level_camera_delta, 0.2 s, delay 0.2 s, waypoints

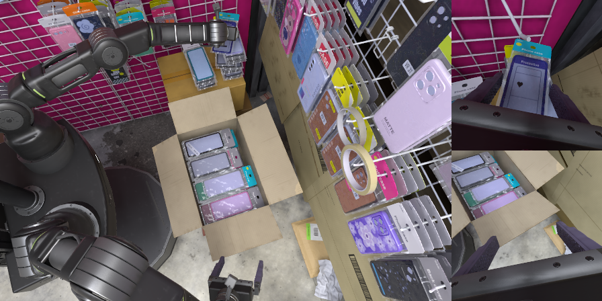R 45 960 -7, 26 78 57, 96 -25 -10, 110. L -5 940 869, 11 73 68, 99 0 -16, 89. Camera 1722, 0 94 35, 100 0 0

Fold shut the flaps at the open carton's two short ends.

R501500499500501501500 L501500499500500500521
